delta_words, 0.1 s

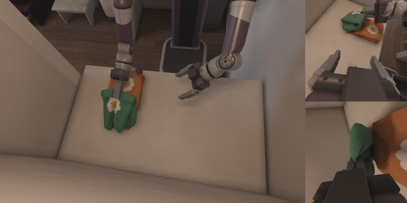R -241 795 323, -25 44 -86, 12 90 43, 9. L 50 728 330, -71 70 -5, -7 1 100, 94. Base. Camera 916, -9 94 34, 100 9 0

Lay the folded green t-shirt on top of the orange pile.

R right 1 down 5 away 8 tipnear 1 ccw 1 close 2 B500500500
